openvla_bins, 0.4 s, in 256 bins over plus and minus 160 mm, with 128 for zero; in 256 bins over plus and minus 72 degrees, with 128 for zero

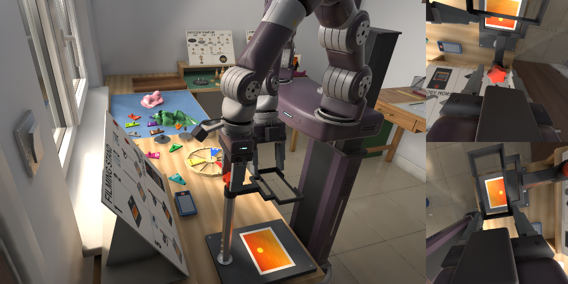R 148 69 759, 7 98 17, -95 12 -28, 68. L 44 84 656, -5 88 48, 25 47 -84, 56. Base. Camera 688, 4 -88 -48

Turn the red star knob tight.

128 128 128 128 128 128 156 128 129 130 128 127 128 81 128 128 128
